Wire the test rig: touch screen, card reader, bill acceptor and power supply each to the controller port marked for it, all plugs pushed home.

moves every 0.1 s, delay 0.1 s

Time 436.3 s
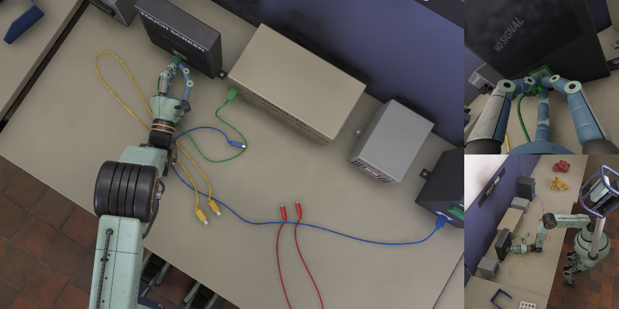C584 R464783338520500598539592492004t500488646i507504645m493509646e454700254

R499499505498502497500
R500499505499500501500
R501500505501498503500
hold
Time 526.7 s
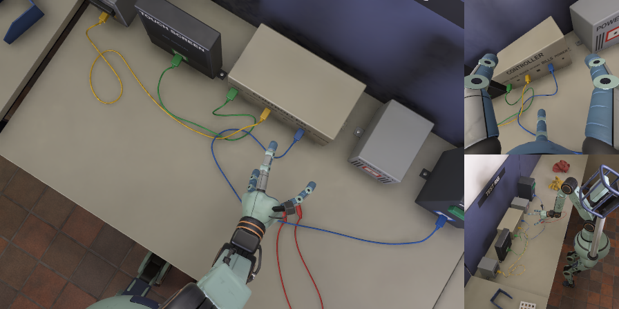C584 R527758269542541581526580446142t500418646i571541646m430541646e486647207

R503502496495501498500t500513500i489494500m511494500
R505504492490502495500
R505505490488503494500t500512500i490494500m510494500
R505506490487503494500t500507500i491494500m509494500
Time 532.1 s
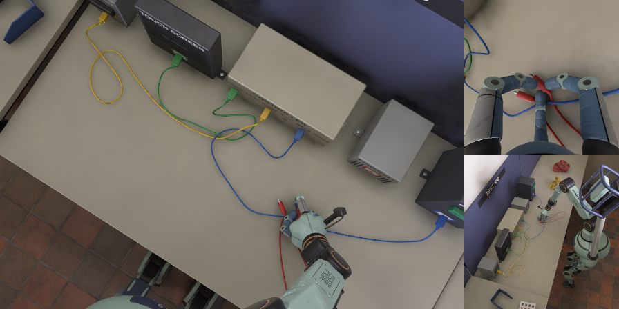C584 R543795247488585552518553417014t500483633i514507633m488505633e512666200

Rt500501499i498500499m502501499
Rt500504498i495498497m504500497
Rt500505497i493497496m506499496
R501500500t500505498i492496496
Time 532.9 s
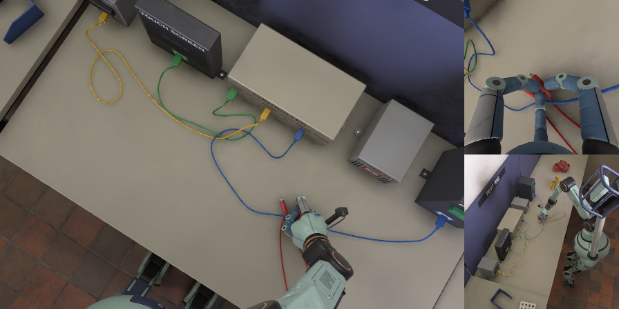C584 R543786247489585552518553417009t500489629i513505632m488504633e508661199

R500479500
R500492500
Ri492498496
Rm508498495
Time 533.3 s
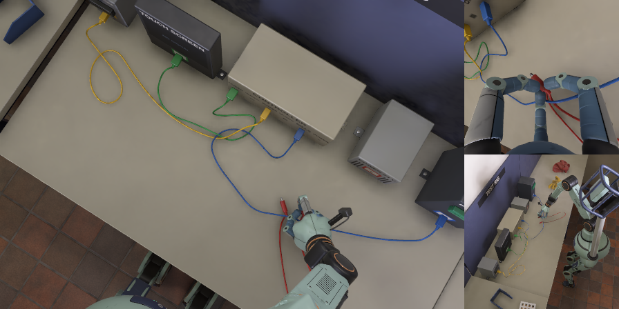C584 R543782247489585552518553417009t500489630i513505632m488504633e506657197

Rt500501500
hold
hold
R500505500
R500513500
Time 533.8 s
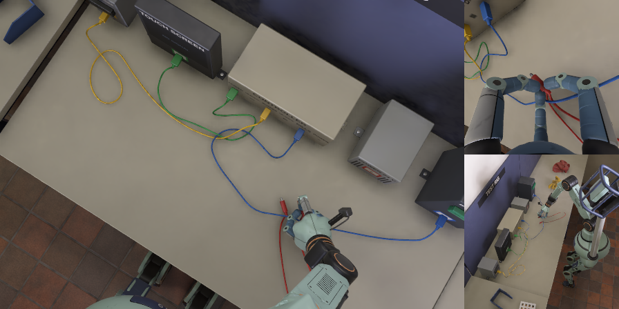C584 R543783247489585552518553417009t500489630i513505633m488504633e506658197

R500519500
R500520500
R500519500
R500515500
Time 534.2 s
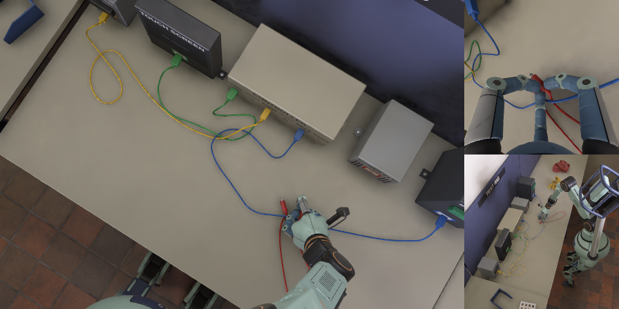C584 R543791247489585552518553417009t500489630i513505633m488504633e510663199

R500511500t500500501i493498496m507499496
Rt500497502i497501498m502501498
Rt500494502i502503499m498504499
Rt500494503i503504500m496505500
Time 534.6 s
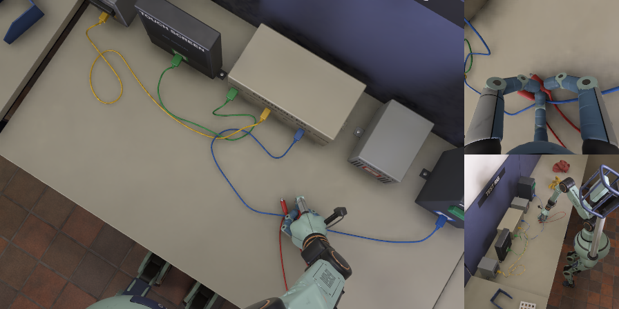C584 R543794247489585552518553417012t500486631i513506632m488505633e511665200

Rt500496502m496505500
hold
Rt500495500i504502500m493506500
R499501501i504502500m493506501
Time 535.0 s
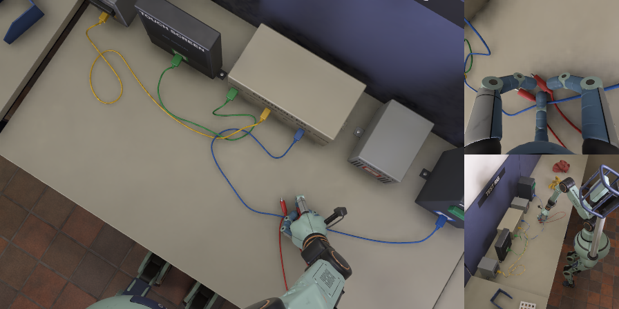C584 R543794247489585552518553417019t500482633i515509632m485508632e511665200

R499501502m493506501
hold
R500501501
Rm497503502
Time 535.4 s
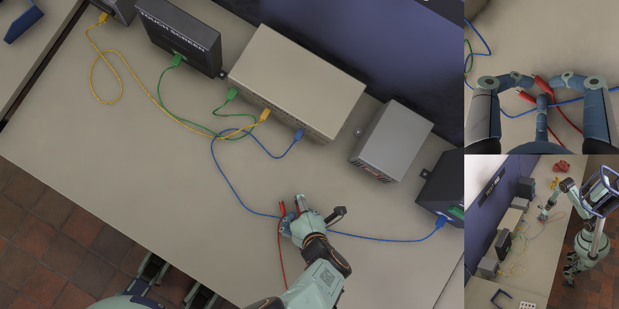C584 R543794248489585552518553417029t500478632i519511632m480512631e511665200

hold
Rm498502502
Rm498502502
R499501502500502500500
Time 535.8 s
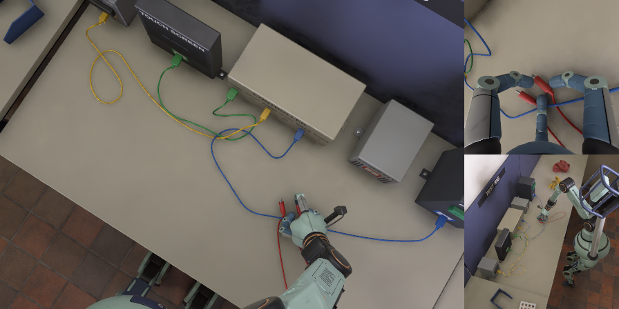C584 R543794248489585552518553417029t500478633i519511632m480512632e511665200

R499502504500504500500m499501503
R499503505500504500500
R500504504
R500504503501501499500m500500502
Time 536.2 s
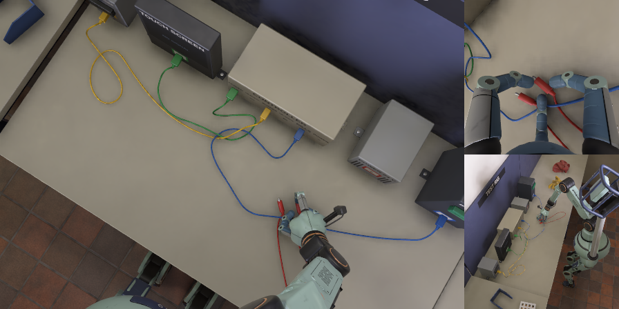C584 R543794249490585552514553416029t500478633i519511632m480512633e511665201

Rt500505500i496498500m504498501
Rm505498500
Ri496498500m505498499
Rt500503500i496498500m505499500
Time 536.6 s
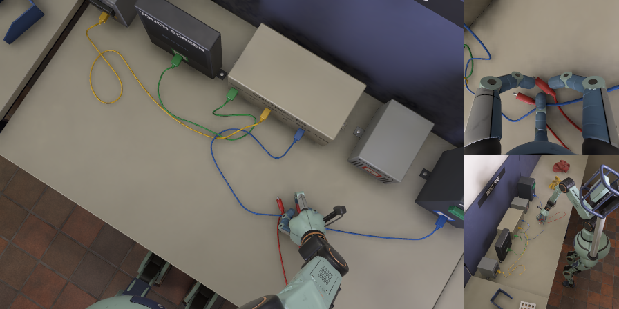C584 R543794249491585552514553416020t500482632i516509632m483508633e511665201

Rt500503500i496498500m505499500
Rt500504500i496498500m505500500
Rt500499500i498499500m505499500
Ri501500500m505499500
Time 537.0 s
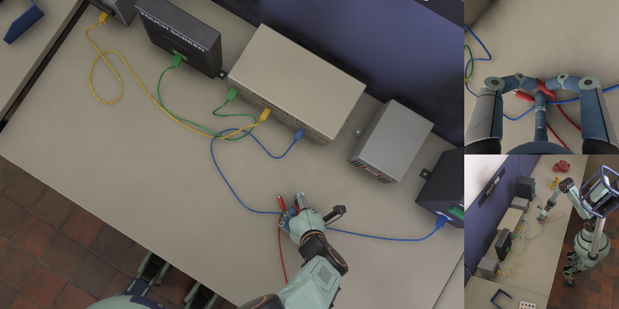C584 R543794249491585552514553416014t500485633i513508633m487506632e511665201

Rt500501499i497498498m503500499
Rt500505498i493497496m505499496
R500500501m506499496
R500493501t500505498i492497496m507498496
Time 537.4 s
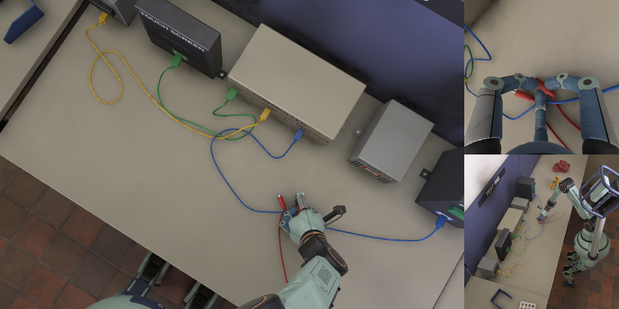C584 R543794249491585552514553416011t500486631i513506632m487505632e511665201

R500483501i492496495m508498495
R500472500t500503498i491496494m509497494
R500468500t500503499i490496494m510496494
R500480500t500503499m511496493
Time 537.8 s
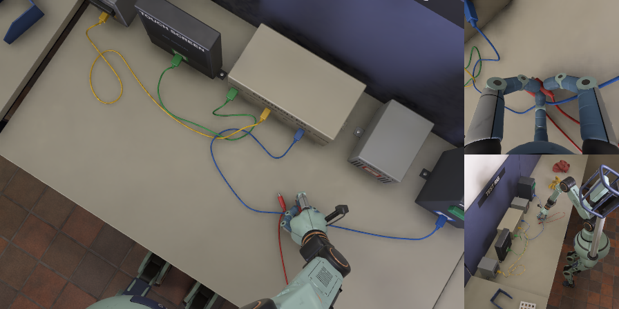C584 R543784249492585553514553417008t500490629i512504632m487505633e506658199

hold
Rt500502500
Ri489496493
hold
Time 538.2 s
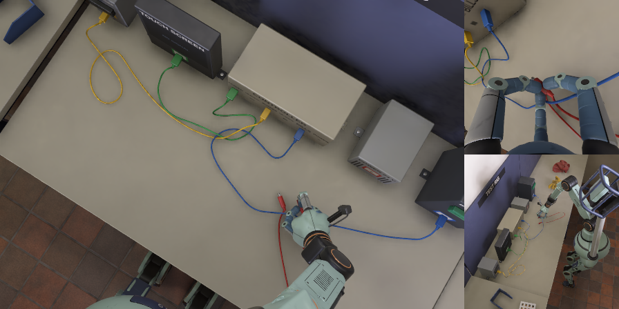C584 R543782249491585553514553417007t500491629i512504633m487505633e505657198

hold
R509491500t500502500m512495492
R518482500
R526476499501503500500
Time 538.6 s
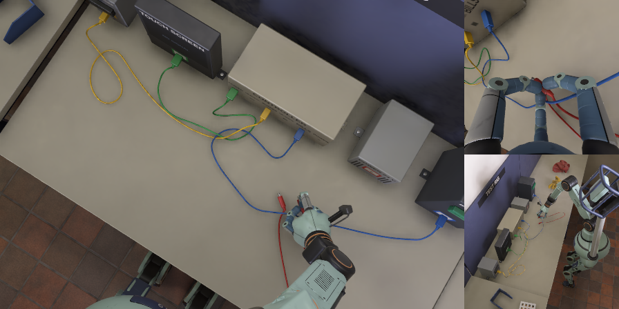C584 R547779250491585553515553417006t500492628i512503633m487505634e505656197

R532474499502507500500t500502500i488496492m513495491
R533479500505514499500
R531488501508521498500
R526499502509523498500
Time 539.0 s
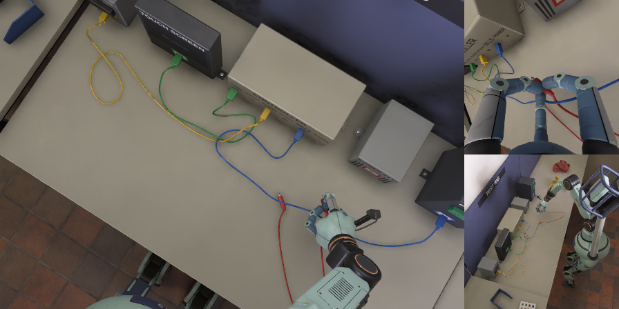C584 R559770250501582558502558418006t500493628i512503633m488505634e505655194

R522509503508522498500
R519513504507521498500
R517514504507520498500
R516513503507519498500
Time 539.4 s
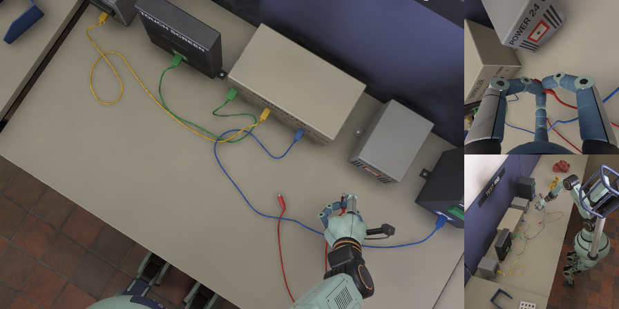C584 R570773251522574563478567429005t500494627i512502633m488506634e508658195

R516513504506518498500
R516513507506517498500
R515514509505515498500
R513513511504512498500
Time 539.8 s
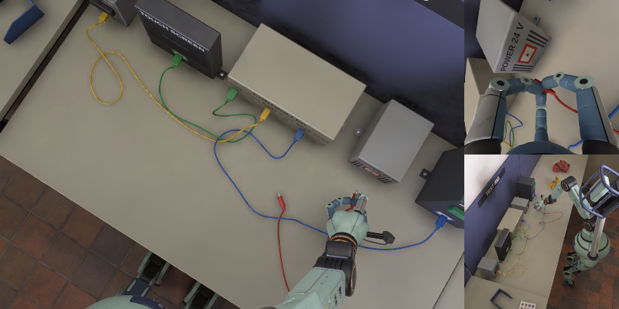C584 R577779254540567562463574444005t500494627i512502633m488506634e510664200

R511511511502508499500
R506507508t500500502i488499493m511495492
R503503504501501499500
hold
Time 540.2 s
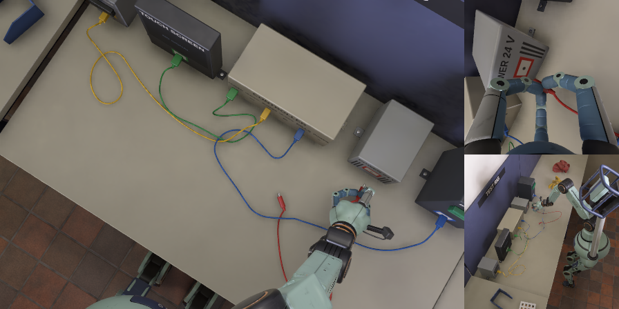C584 R581783258547565559459576449005t500494627i512502633m488506634e512668203

Rt500498502i490499494m510495493
hold
hold
Rt500500502
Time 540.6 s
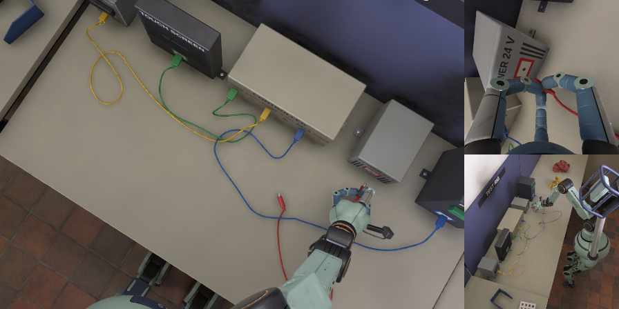C584 R581783258547565560459576450006t500493628i512502633m488506634e512668203

hold
hold
R497503497496501504500m509496493
R494507493492502507500t500499500i491500495m508496494
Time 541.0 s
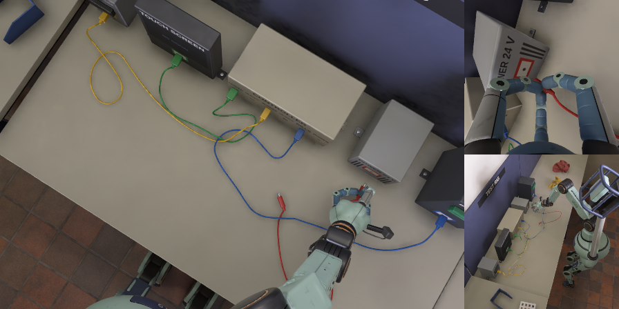C584 R581783257547566559458575449006t500493629i512502633m488506634e511668203

R492508491489502508500i492500495
R491510491488501509500t500499501i492500496m507496495
R492512491489501509500
R495514493490502508500i493501496
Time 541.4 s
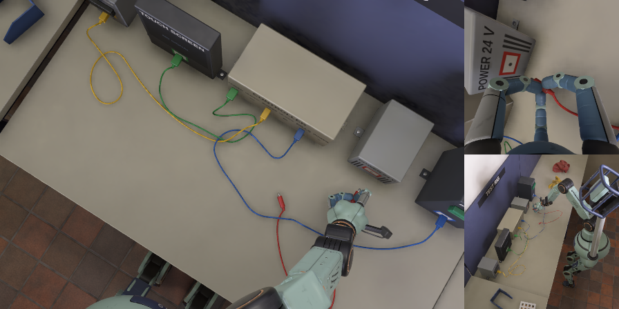C584 R577789253538581545447559439006t500492629i512502633m487505634e510666204

R498513496m507497495
R499511498
R499509499499500500500i494500497
R499506500i495500498m505498497
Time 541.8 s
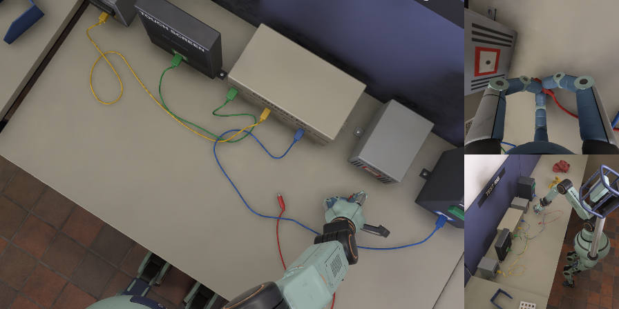C584 R576794252535585540444553436006t500492629i512502633m487505634e511669205

R500503500i498500499m502499499
Rt500499500i501501500m499501500
Rt500496500i503502500m497502500
Rt500495500i505503500m495503500
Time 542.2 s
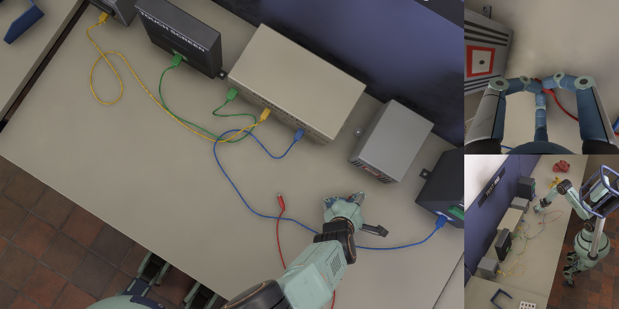C584 R576794252535585540444553436007t500491629i512503633m487505634e511669205

Ri504502500
Rt500497501i502503499m499502499
hold
Rt500493502i504504500m496503500
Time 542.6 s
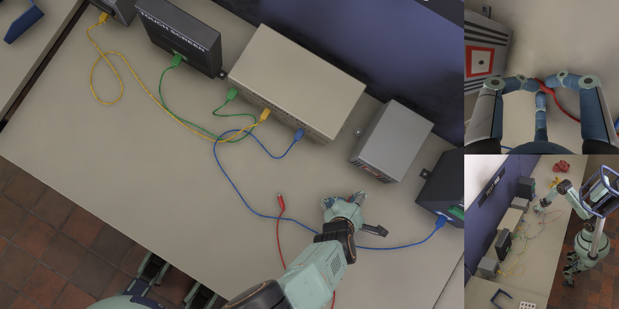C584 R576794252535585540444553436017t500486630i516506633m484508633e511670205

Rt500493502i504504500m496503500
R500499500t500494502i502504500m497503500
Rt500497501m498502500
hold
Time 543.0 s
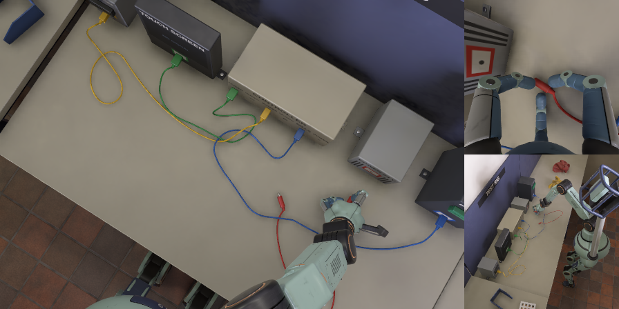C584 R576794252535585540444553436027t500479632i519511633m480511633e511669205

Rm500501500
hold
Rm501500500
hold
R500500500500499500500
R501501502500492500500
R502501504500486500500i499500499
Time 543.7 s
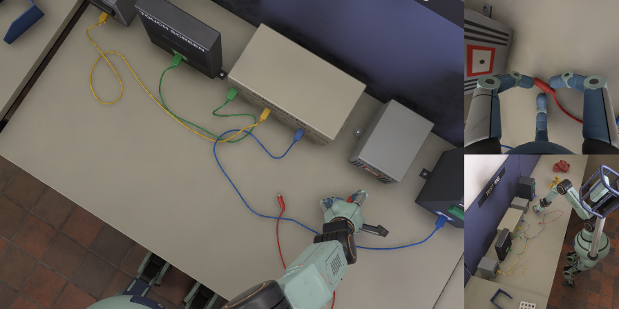C584 R576794252533585542448553433027t500478632i519511633m481511633e512670205

R502502503500490501500t500502499i496498498m504498498
R501503502t500504498i494497497m506497497
R501503501t500506497i493496496m507496496
R500503501t500505498i494497497m506497497
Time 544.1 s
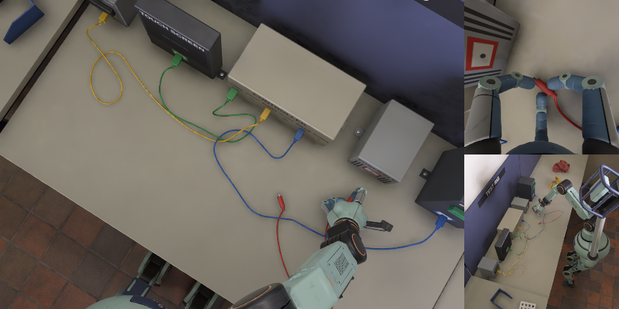C584 R577795253529585544454553429015t500483630i513507629m487507629e513671204

Rt500504499i495497498m505498498
hold
Rt500503500i494498498m505499498
Rt500502500
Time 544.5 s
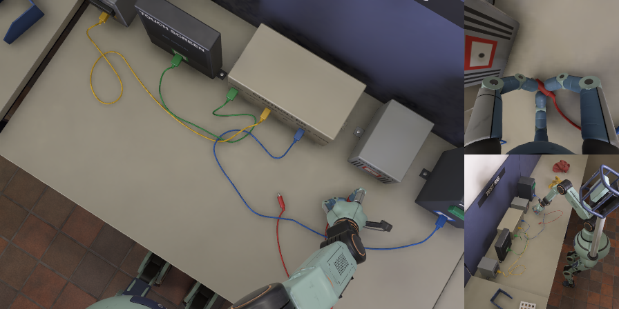C584 R577795253529585544454553429013t500486629i513506630m487506630e513671204

hold
R501500501t500500501m506498497
R501496500
R501491500
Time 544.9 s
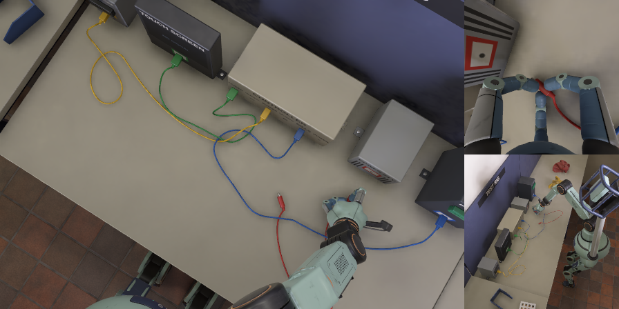C584 R577794253529585544454553429012t500486630i513505630m487506630e513671204

R500487500m506499497
R500484500i494500496
R500481500
R500483500
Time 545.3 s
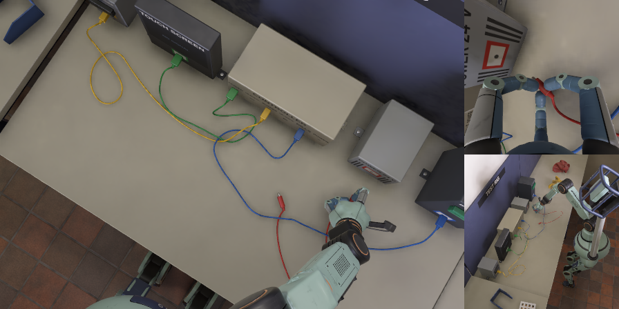C584 R577787253529585544454553429012t500486630i513506630m487506630e511666203

hold
hold
hold
R500500500
R500498500501500499500
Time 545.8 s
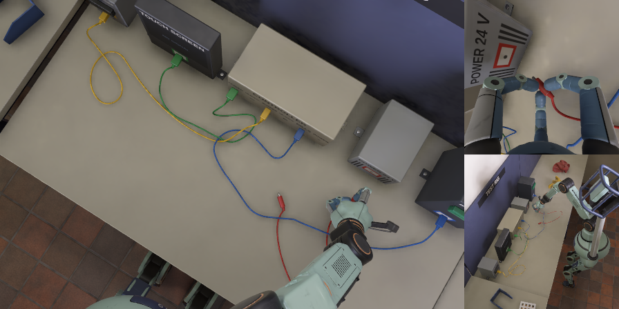C584 R577785253529585544454553429012t500486630i513506630m487506630e510665202

R500494500503500498500i494500497
R500490500505500497500
R500488501506501497500t500499501
R501487501507501496500m506500496
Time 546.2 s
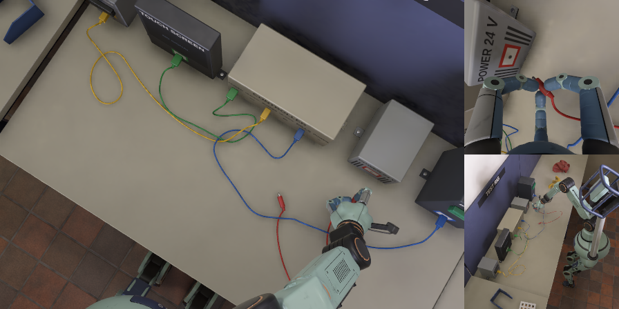C584 R577782253532581549455558432012t500486630i513506630m487506630e509663201

R501487501509501494500
R502494502510502493500i494500497
R504505504510502493500
R507512507509501494500
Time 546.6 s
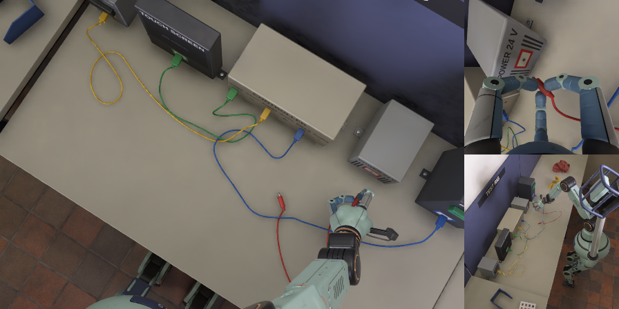C584 R578778254540571558459570442012t500486630i513506630m487506630e509663200

R508513510506501496500t500501499i496499498m504499498
R506510510504501498500
R503505506
R501502503501500499500
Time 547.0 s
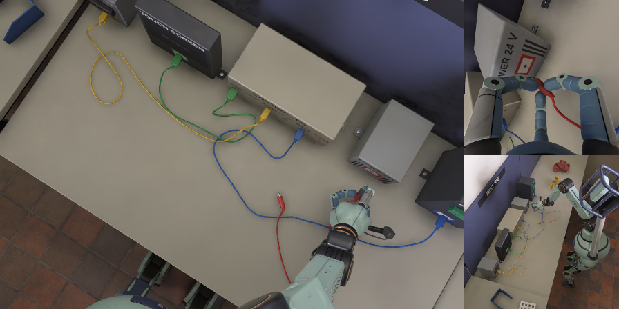C584 R581783258544564563462577449012t500486630i513506630m487506630e513669202

hold
hold
R500500500
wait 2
R504501507497502502500
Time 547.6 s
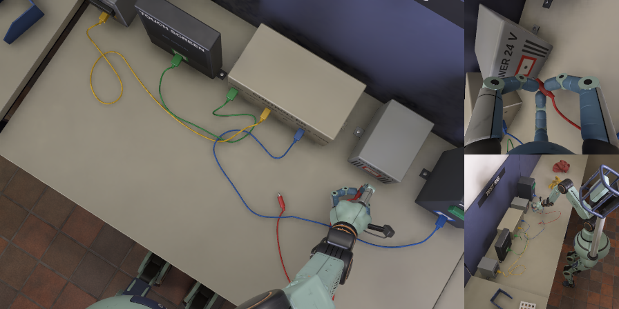C584 R581783259544563563463577449012t500486630i513506630m487506630e513669202

R507502514495504504500
R508501516495504504500
R508501514
R506500510498501501500
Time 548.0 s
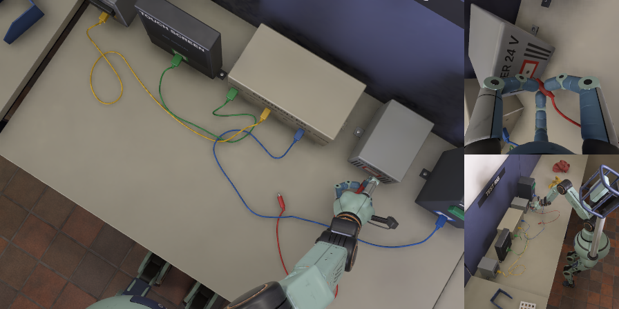C584 R584784264544569558457572446012t500486630i513506630m487506630e512671206

R504500507
R503499506
R503500505
R503500505
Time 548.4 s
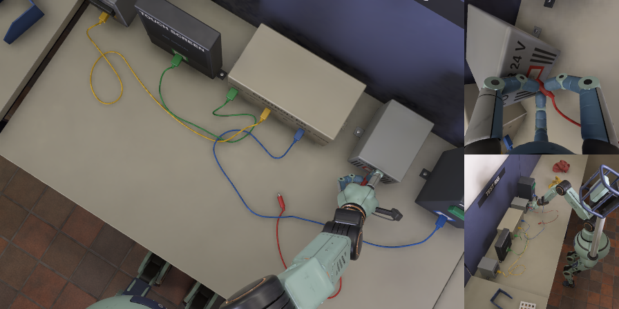C584 R585784267544570557456572446010t500489628i513506630m487506630e512672207

Rt500498502
R502501504503500498500
R501501503507500495500
R501500503509500493500
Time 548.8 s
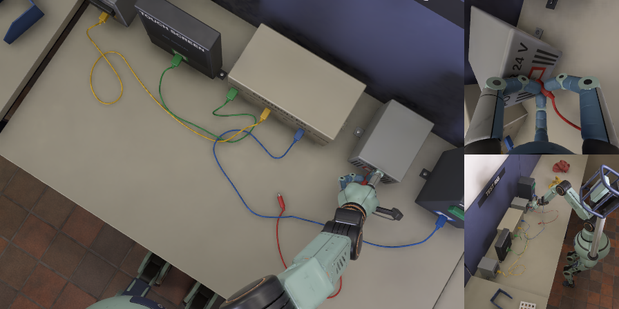C584 R586784267546565560459576450010t500490628i513506630m487507630e512673207

R500499502509500492500
R500499501509500492500
R501499500509500493500
R501499500504502497500
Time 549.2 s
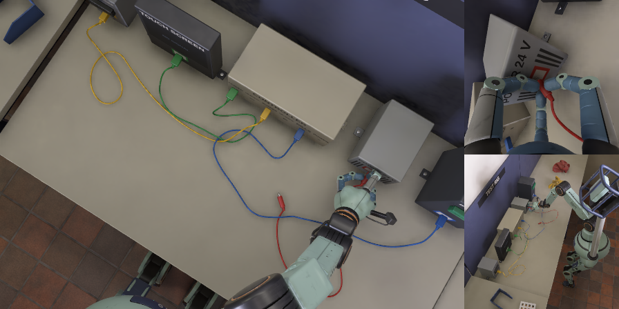C584 R586783268553551568467586461012t500487630i513506630m487506630e515676207

R500499500499503501500
R500499501499498500500
R501501500502494498500
R501501500503498498500
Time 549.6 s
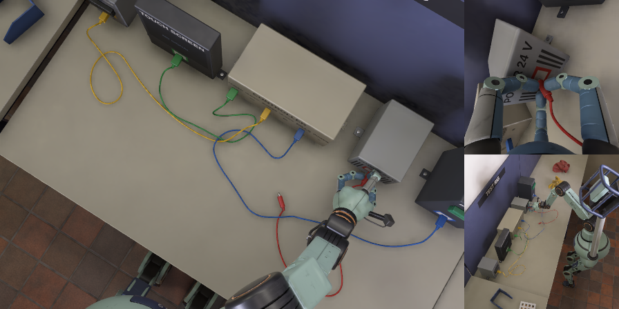C584 R586783268552551568468586460012t500487630i513506630m487506630e515677206

R500500501502503499500
R499500501
R500500500
hold
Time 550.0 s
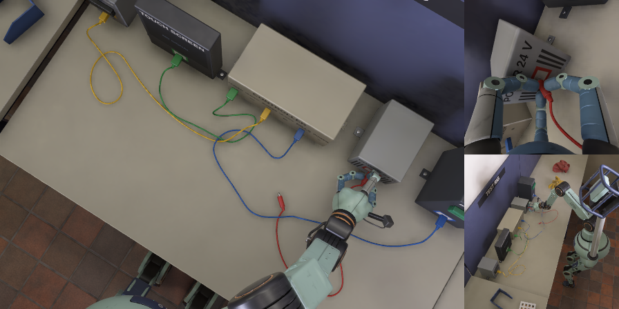C584 R586783268554548569469588463011t500487630i513506630m487506630e515677207

hold
hold
hold
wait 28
R502500500503494498500t500501499i495498497m506498497
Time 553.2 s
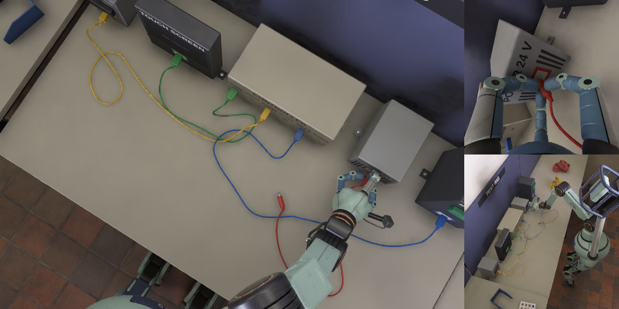C584 R586783268553548570470588463011t500487630i513506630m487506630e515677207

R502500500506490496500t500504497i491496494m510496494
R502501500507491496500i490496493
R501501500507495496500
R500501501505502497500t500501500i490497494m510496494
